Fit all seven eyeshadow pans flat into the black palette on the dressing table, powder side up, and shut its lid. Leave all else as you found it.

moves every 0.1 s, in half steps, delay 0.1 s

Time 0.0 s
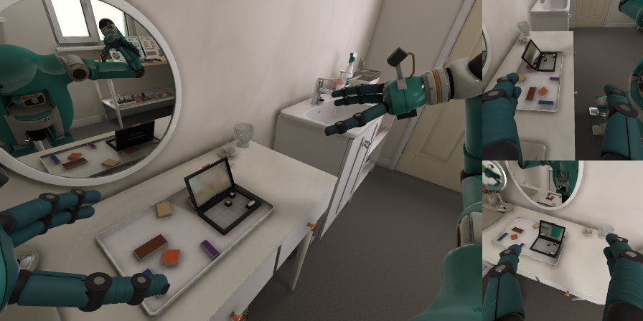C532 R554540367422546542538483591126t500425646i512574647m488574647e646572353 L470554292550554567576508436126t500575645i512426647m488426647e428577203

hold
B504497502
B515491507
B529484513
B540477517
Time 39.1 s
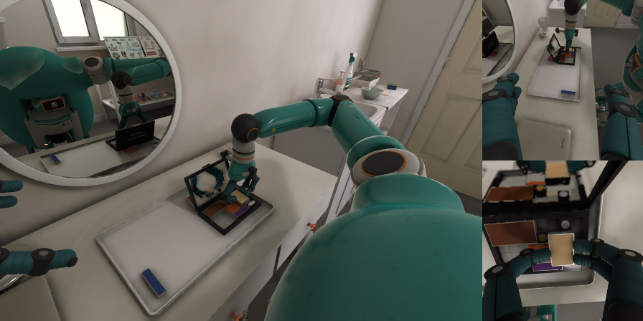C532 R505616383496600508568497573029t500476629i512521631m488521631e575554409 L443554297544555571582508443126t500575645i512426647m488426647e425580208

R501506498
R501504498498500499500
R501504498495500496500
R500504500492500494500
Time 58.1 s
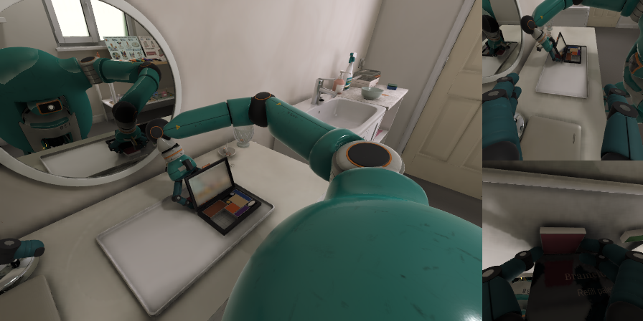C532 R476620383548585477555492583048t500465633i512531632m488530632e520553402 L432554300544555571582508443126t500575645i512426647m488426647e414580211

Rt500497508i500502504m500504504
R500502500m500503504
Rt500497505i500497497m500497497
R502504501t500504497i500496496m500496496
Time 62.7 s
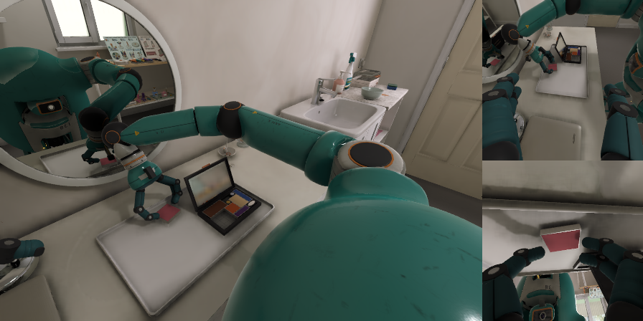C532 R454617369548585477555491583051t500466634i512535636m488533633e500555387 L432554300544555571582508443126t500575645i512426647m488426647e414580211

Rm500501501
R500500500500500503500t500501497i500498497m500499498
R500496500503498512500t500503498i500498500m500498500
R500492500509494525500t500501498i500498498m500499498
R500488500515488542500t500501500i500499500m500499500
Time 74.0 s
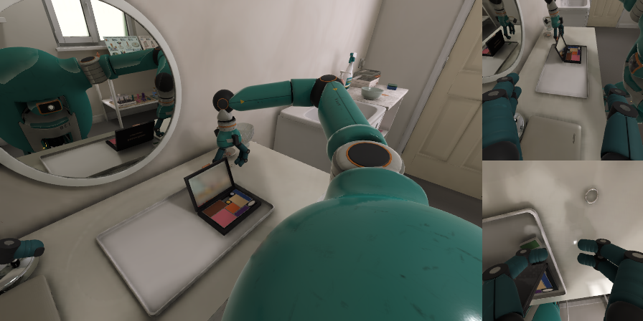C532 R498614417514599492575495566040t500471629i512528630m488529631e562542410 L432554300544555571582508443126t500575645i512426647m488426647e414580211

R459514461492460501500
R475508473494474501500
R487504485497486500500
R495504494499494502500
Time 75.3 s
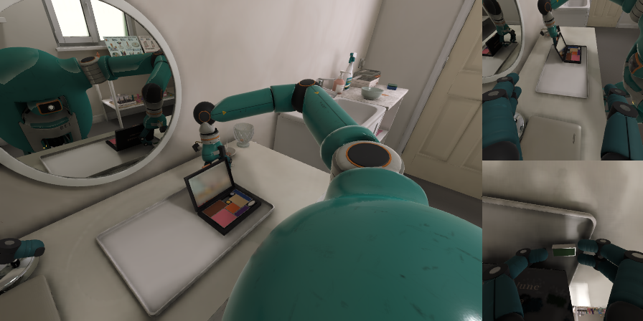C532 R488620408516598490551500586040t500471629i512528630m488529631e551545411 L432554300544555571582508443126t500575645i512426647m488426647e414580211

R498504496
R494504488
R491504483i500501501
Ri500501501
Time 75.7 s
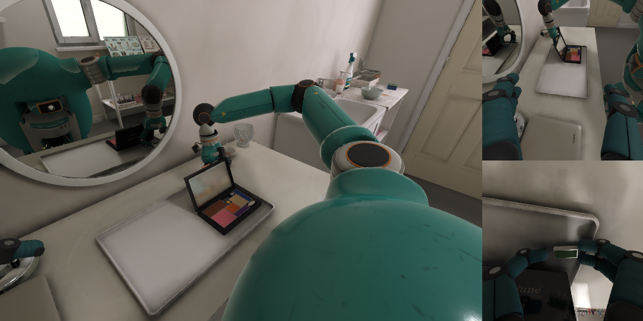C532 R487621406516598490551500586040t500471629i512528630m488529631e549545410 L432554300544555571582508443126t500575645i512426647m488426647e414580211

R498502499
hold
hold
hold
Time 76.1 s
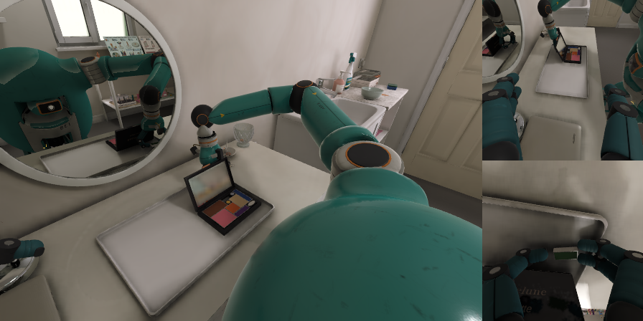C532 R487621406516598490551500586040t500471629i512528631m488528631e549546411 L432554300544555571582508443126t500575645i512426647m488426647e414580211

Rt500505500i500495500m500495500
hold
Ri500495500m500495500
Rt500503500i500495500m500495500
Ri500495500m500495500
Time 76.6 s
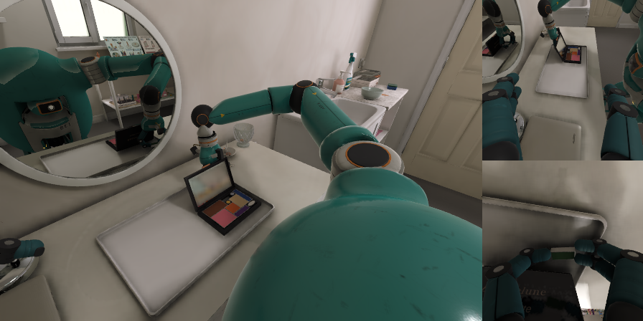C532 R487621406516598490551500586030t500475629i512523631m488523631e549546411 L432554300544555571582508443126t500575645i512426647m488426647e414580211

Rt500498500i500498500m500499499
Rt500499499i500500499m500498498
Rt500501499i500500499m500497498
R500500500
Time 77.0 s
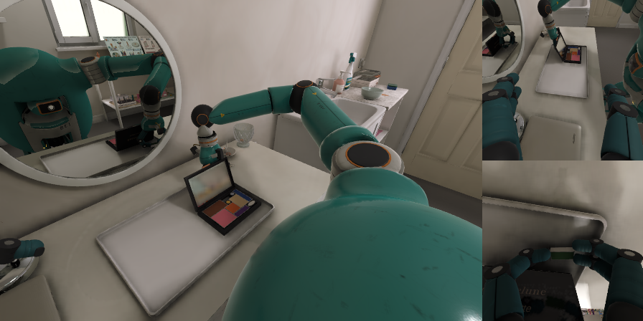C532 R487621406516598490551500586029t500475629i512521630m488522630e549546411 L432554300544555571582508443126t500575645i512426647m488426647e414580211

R500498500t500503500i500498500m500496500
R500496500
R500496500t500503499i500498500m500496499
R500494500t500504498i500497499m500495498
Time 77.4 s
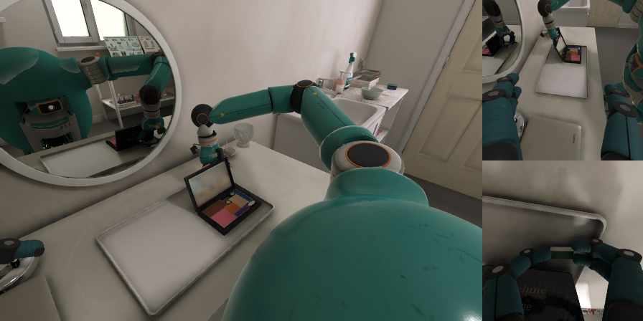C532 R487621406516598490551500586027t500476630i512519630m488521631e549545410 L432554300544555571582508443126t500575645i512426647m488426647e414580211

R500490500t500505498m500494498
R500486500
R500480500t500504499i500499500
R502478504501508498500t500502499i500501501m500495498
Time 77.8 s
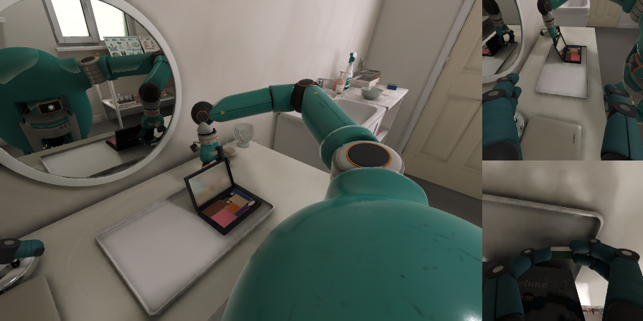C532 R487618406516598490551500586026t500476629i512517629m488522631e550544410 L432554300544555571582508443126t500575645i512426647m488426647e414580211

R508478509504520498500
R516480515507538498500t500502499
R524484521510554500500
R530486523513570500500
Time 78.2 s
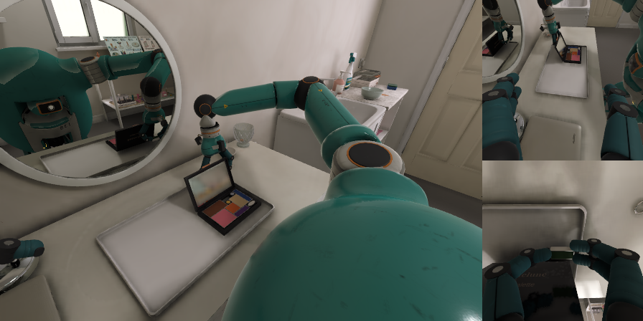C532 R490614409514599491572496569026t500476630i512518630m488521631e554542410 L432554300544555571582508443126t500575645i512426647m488426647e414580211

R534484521516582499500
R536484515514588501500t500503499
R538486509513592503500m500495498e553484493
R539488502512592501500t500504499i500499500m500494498e553480491
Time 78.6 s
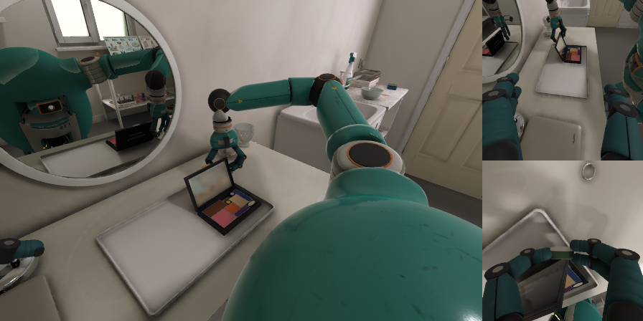C532 R498610412508600494599493512026t500476630i512518630m488521631e566540409 L432554300544554571582508443126t500575645i512426647m488426647e414580211

R536490495509592502500m500494497
R535492487508592503500t500505498i500499499
R535494481506592505500
R531496473505592506500
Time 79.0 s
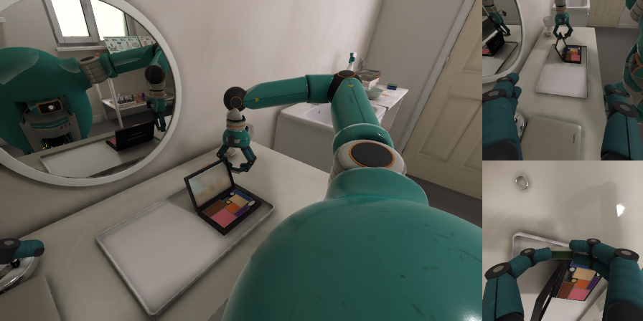C532 R504609410503600497589496454026t500476630i512517629m488522631e574538408 L432554300544554571582508443126t500575645i512426647m488426647e414580211

R525500468504592508500t500504498m500493497
R519502462501592508500
R513504457498592509500
R504508452497592510500
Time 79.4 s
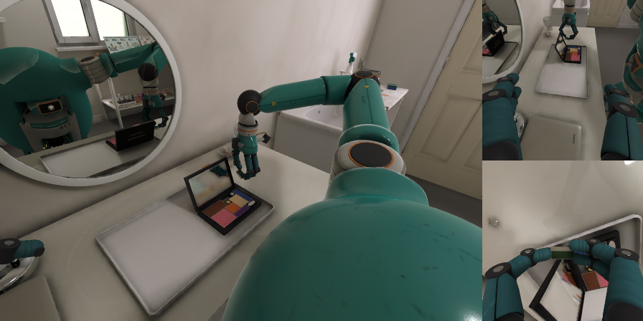C532 R509608402494600500532502405025t500476630i512516629m488522631e585537404 L432554300544554571582508443126t500575645i512426647m488426647e414580211

R494512449496594512500
R481514447493592512500
R468518447491588515500
R460520451489580514500e465500513
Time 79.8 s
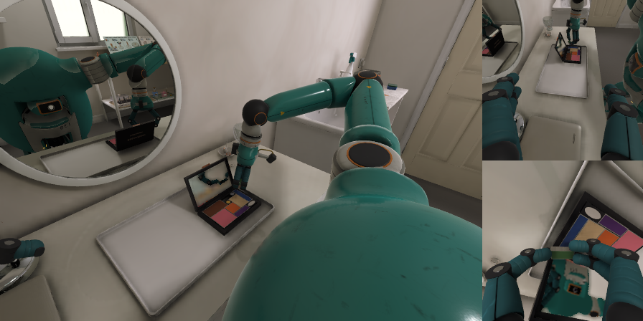C532 R505612391485599503466498406025t500476630i512516629m488522631e584537405 L432554300544555571582508443126t500575645i512426647m488426647e414580211

R458518460490566513500
R462512473493546509500
R475510483494528505500
R485506493498516503500m500494497
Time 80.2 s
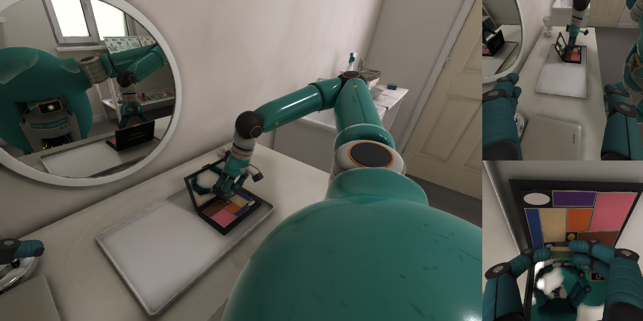C532 R497614384479598504436490424025t500476630i512516629m488522631e577538407 L432554300544555571582508443126t500575645i512426647m488426647e414580211

R494504498t500502499i500501501m500495498
Ri500502501
R500502500
Rt500502499
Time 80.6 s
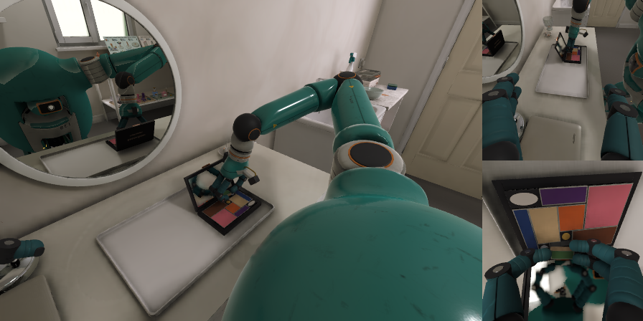C532 R496615384479598505433489427026t500476630i512517630m488521631e575538408 L432554300544555571582508443126t500575645i512426647m488426647e414580211

hold
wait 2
R503502500499494494500
R504504498496488489500
R501506498496490492500
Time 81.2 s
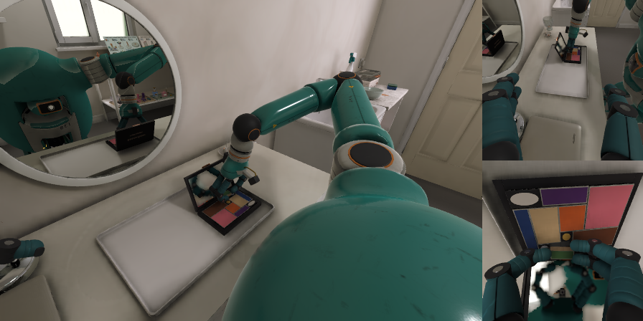C532 R496616384481598503435490425026t500476630i512518630m488521631e574538408 L432554300544555571582508443126t500575645i512426647m488426647e414580211

R500506500
R503504500
R506502499501500498500
R503502500504500495500
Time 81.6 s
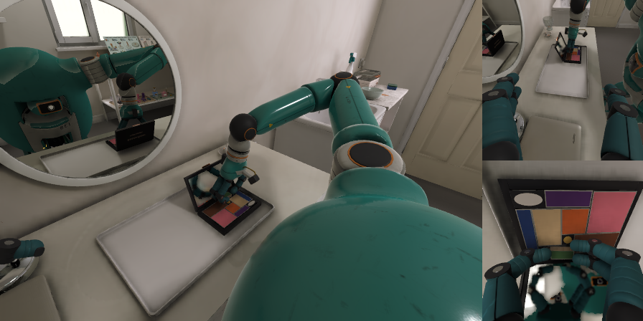C532 R497617383483599502437491423026t500476630i512518630m488521631e573539408 L432554300544555571582508443126t500575645i512426647m488426647e414580211

R500504500508500493500
R498504499511500493500
R498504499509500492500
R498504499508500493500
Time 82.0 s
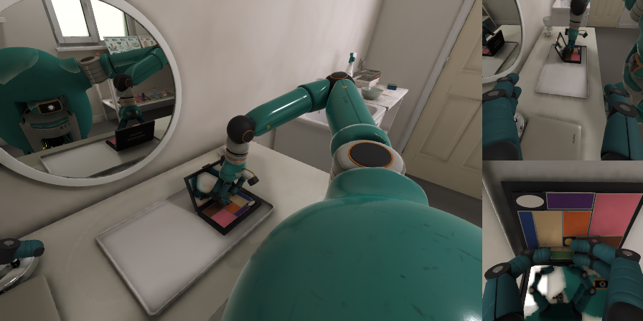C532 R497617383488599506437497422026t500476630i512518630m488521631e569539409 L432554300544555571582508443126t500575645i512426647m488426647e414580211

hold
R498502499502500497500
hold
hold
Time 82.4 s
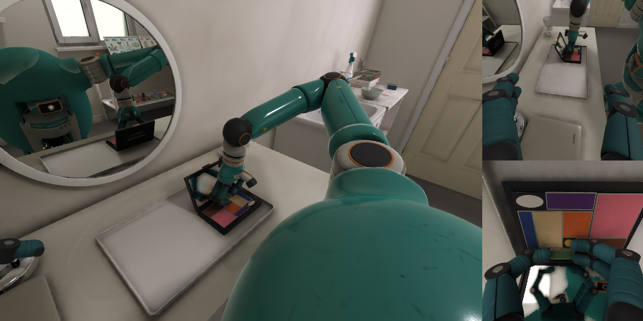C532 R497618383491599510437502422027t500476630i512518630m488521631e566539409 L432554300544555571582508443126t500575645i512426647m488426647e414580211

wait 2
Rt500501500m500498499
Rt500501500m500499500
Rt500498500i500502500m500502500
Rt500497500i500503500m500503500
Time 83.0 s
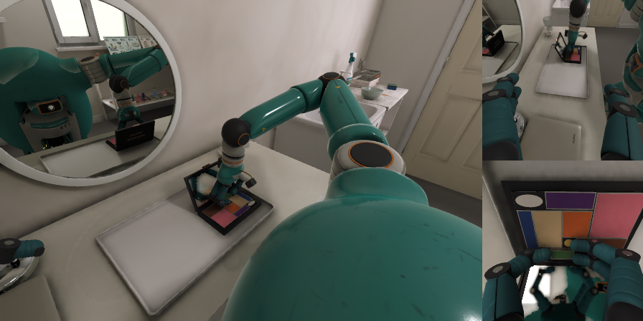C532 R497618383492599510437503422027t500476630i512518630m488521631e565539410 L432554300544555571582508443126t500575645i512426647m488426647e414580211

Rt500496500i500505500m500504500
Rt500499500i500505501
hold
Rm500500499
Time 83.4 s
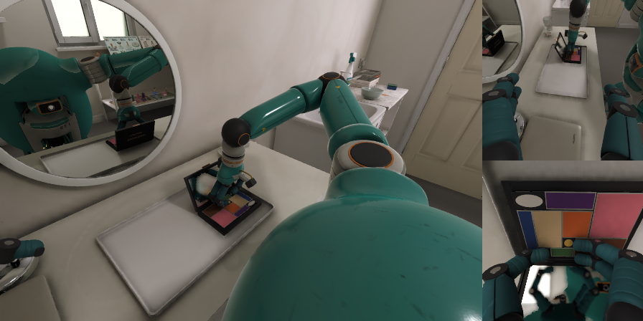C532 R497618383492599510437503422034t500473630i512523630m488525631e565539410 L432554300544555571582508443126t500575645i512426647m488426647e414580211

R500498500
R500494500i500501500
R500488500
R500486500
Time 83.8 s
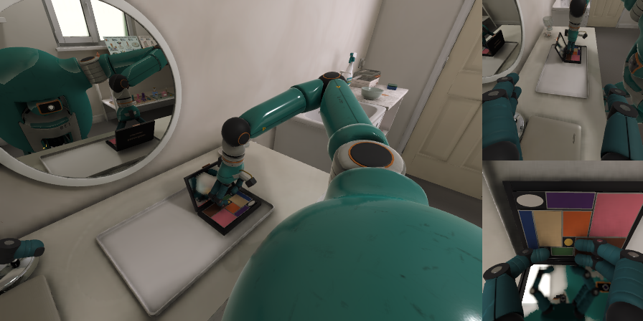C532 R497617383492599510437503422034t500473630i512525631m488525630e565539409 L432554300544555571582508443126t500575645i512426647m488426647e414580211

R500488500
hold
R500498500
hold
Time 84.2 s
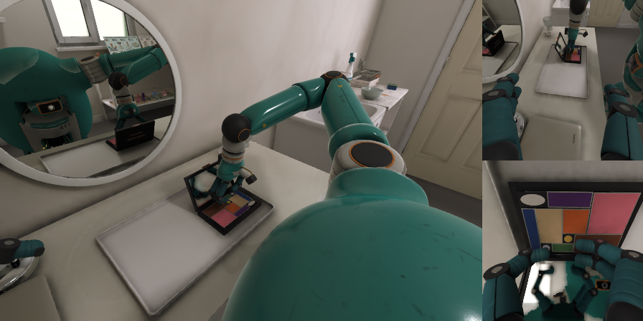C532 R497615383492599510437503422034t500473630i512525631m488525630e566538409 L432554300544555571582508443126t500575645i512426647m488426647e414580211

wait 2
R501484498500490500500
R501464496500478497500
R499444494501460493500
R494432498502442491500e501474493
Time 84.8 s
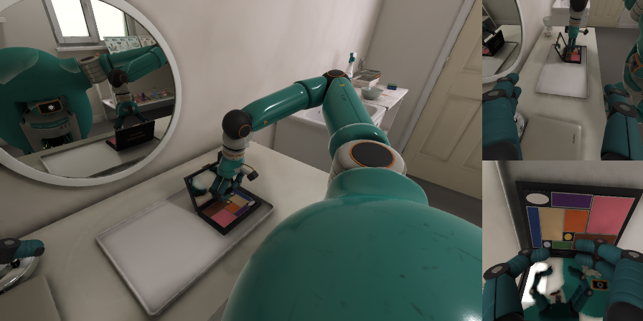C532 R497610383492599509446503416034t500473630i512525631m488525630e567536409 L432554300544555571582508443126t500575645i512426647m488426647e414580211

R486432505502426491500e493474492
R480436510502418491500
R475446513502414491500
R472454516502410491500
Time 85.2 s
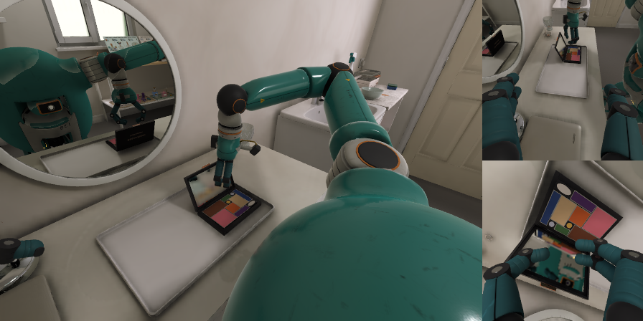C532 R493595384494600507499507400034t500473630i512525631m488525630e565532408 L432554300544555571582508443126t500575645i512426647m488426647e414580211

R470464519503410492500
R468472521504410495500e476492499
R467478523504410495500
R466482521504412495500
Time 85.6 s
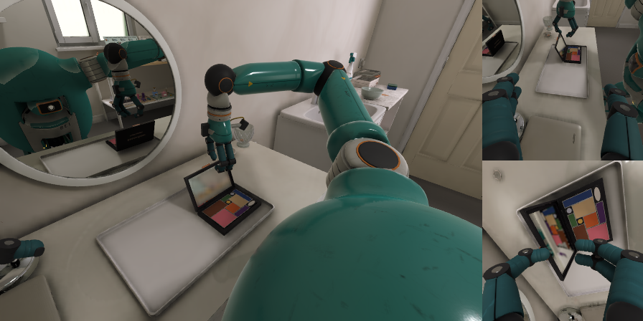C532 R488589388495600505554507416034t500473630i512525631m488525630e561531408 L432554300544555571582508443126t500575645i512426647m488426647e414580211

R466490521504412495500
R464492523504410498500
R464498523504410498500e476500499
R464504520507412498500
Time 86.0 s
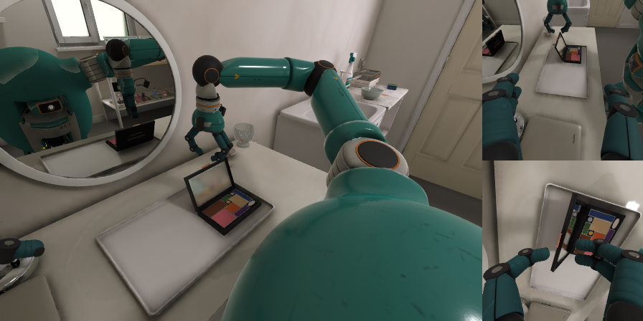C532 R480586393495600504597506475034t500473630i512525631m488525630e554532408 L432554300544555571582508443126t500575645i512426647m488426647e414580211

R464512517507410498500
R465522516507412498500
R469536511508412499500
R472548504509418502500
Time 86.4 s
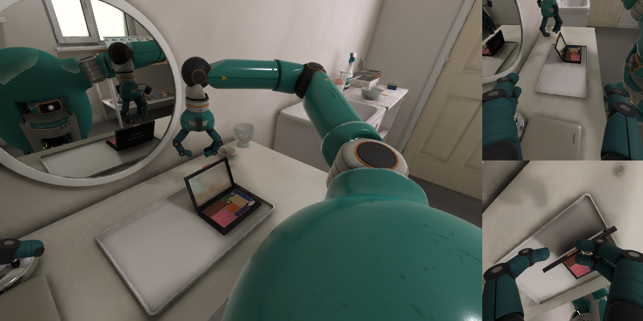C532 R472590397494600506592503540034t500473630i512525631m488525630e547535408 L432554300544555571582508443126t500575645i512426647m488426647e414580211

R483556492509438502500
R494556485508462503500e496512502
R499542484505480504500
R505522486
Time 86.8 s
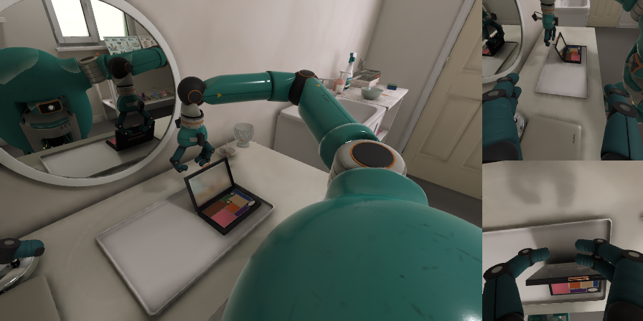C532 R469600396491599508570500572034t500473630i512525631m488525630e546539409 L432554300544555571582508443126t500575645i512426647m488426647e414580211

R518498481502500501500
R532482472500498500500
R541474464494490505500
R546474460485478509500
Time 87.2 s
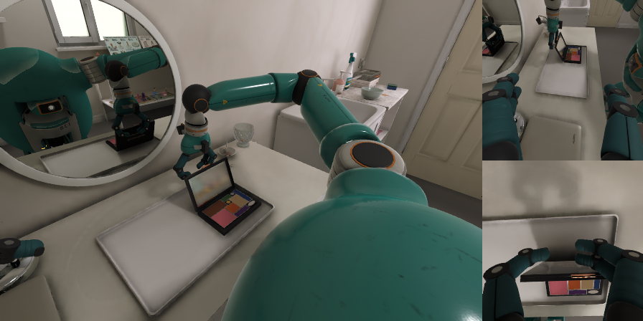C532 R472601391489599509567500574034t500473630i512525631m488525630e549538409 L432554300544555571582508443126t500575645i512426647m488426647e414580211

R549480457480462512500
R551486454479448514500
R555494452480442520500t500501499
R556502450482440524500
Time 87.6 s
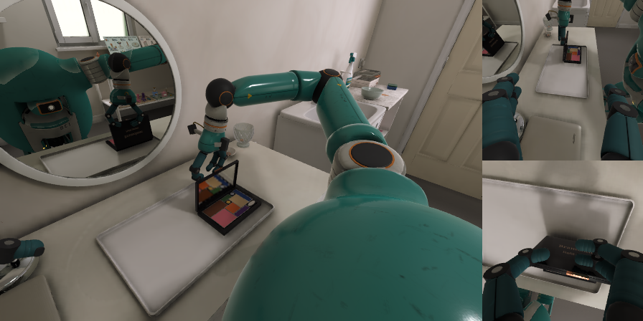C532 R482596381480598493545515588034t500473630i512525631m488525630e564537409 L432554300544554571582508443126t500575645i512426647m488426647e414580211

R559512450484438528500
R558520454483440532500
R555526462484444533500
R549532467487446536500
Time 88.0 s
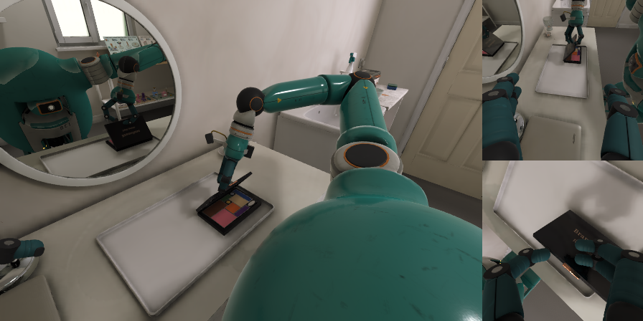C532 R496599369468589467492532594033t500474629i512525631m488525630e589537403 L432554300544554571582508443126t500575645i512426647m488426647e414580211

R541536474489452537500
R534536479492458537500
R525536487494470528500
R519534489496480518500
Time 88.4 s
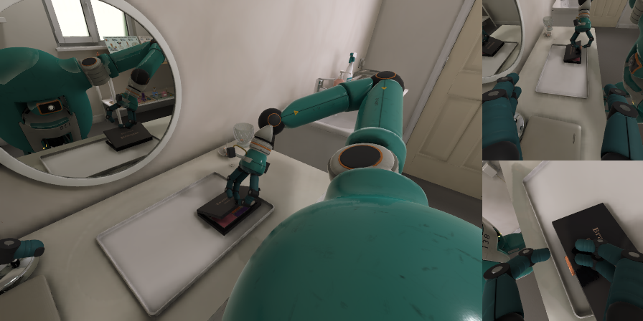C532 R503605364461578451457531585033t500474629i512525631m488525630e597536399 L432554300544554571582508443126t500575645i512426647m488426647e414580211

R511530493
R506524495
R504518495
R501512498
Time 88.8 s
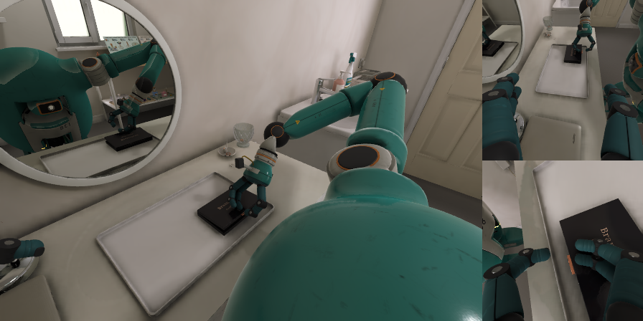C532 R506612362459574447447528580033t500474629i512525631m488525630e597536398 L432554300544555571582508443126t500575645i512426647m488426647e414580211

R500508500500500500500
hold
hold
R506488505t500496501i500504500m500505501
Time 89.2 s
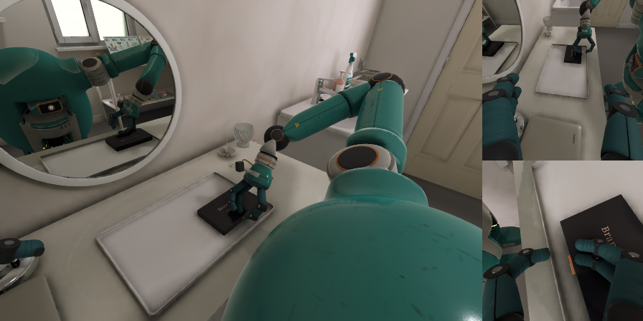C532 R507613362459574447447528580033t500474629i512525631m488524630e597537399 L432554300544555571582508443126t500575645i512426647m488426647e414580211

R510472513t500490504i500513507m500516508
R515454519t500487510i500511509m500513510e534490476
R520438526t500490509i500508507m500508507
R525424532i500505505m500504504
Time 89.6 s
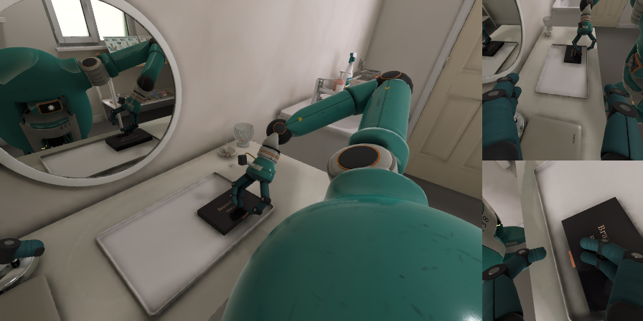C532 R509608364459575447448528580053t500466634i512535637m488536637e601535396 L432554300544555571582508443126t500575645i512426647m488426647e414580211

R529416538t500498502m500502502
R529416538i500502501
R527418536500498500500
R524430531
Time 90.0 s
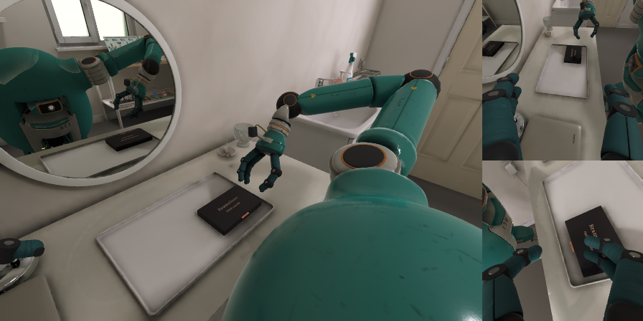C532 R515590372459574447448528581063t500460640i512540641m488540641e610532388 L432554300544554571582508443126t500575645i512426647m488426647e414580211

R519446525t500499500e512506491
R511464516
R505480509
hold
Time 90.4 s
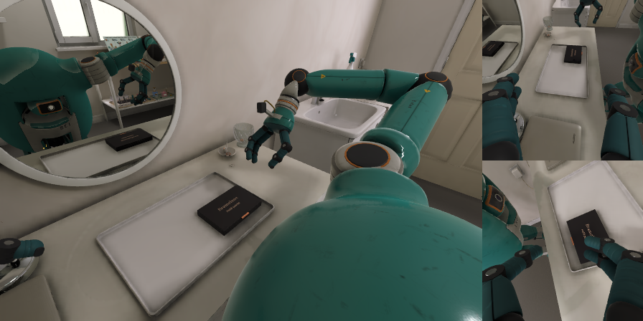C532 R519578377459574447447528580064t500459640i512540641m488540641e613533385 L432554300544555571582508443126t500575645i512426647m488426647e414580211

hold
hold
hold
R500500500
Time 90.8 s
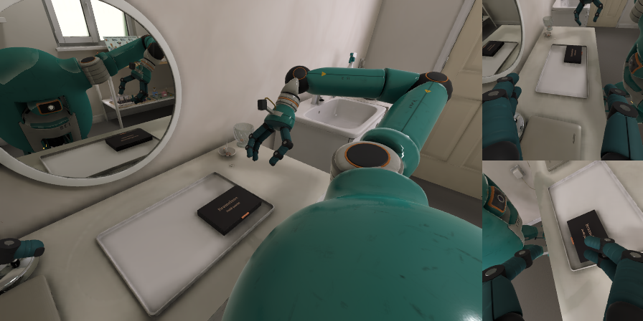C532 R519577377459574447447528580064t500459640i512540641m488540641e613533385 L432554300544555571582508443126t500575645i512426647m488426647e414580211

hold
hold
hold
hold
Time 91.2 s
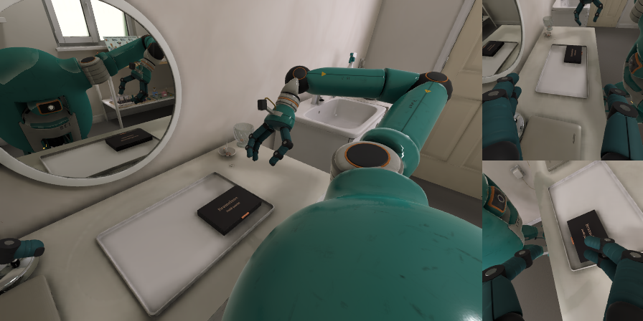C532 R519577377459574447447528580064t500459640i512540641m488540641e613533385 L432554300544555571582508443126t500575645i512426647m488426647e414580211

hold
hold
hold
hold
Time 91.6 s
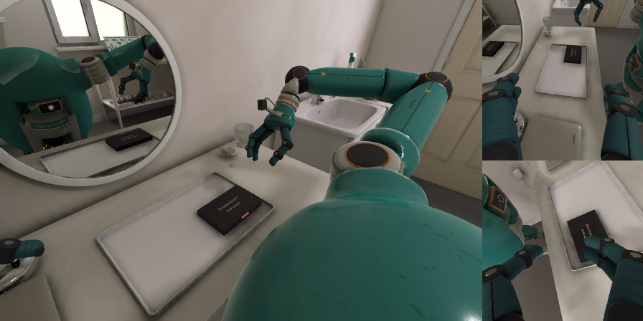C532 R519577377459574447447528580064t500459640i512540641m488540641e613533385 L432554300544555571582508443126t500575645i512426647m488426647e414580211

done
